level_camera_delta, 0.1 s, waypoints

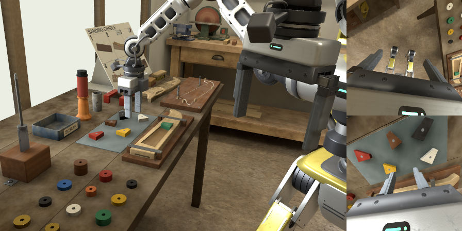R -105 372 937, 1 100 0, 42 0 91, 48. L 150 162 396, 0 100 0, -58 0 82, 110. Camera 439, 3 37 93, 100 -7 0

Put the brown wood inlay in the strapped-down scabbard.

R460500515501571500500 L500500501
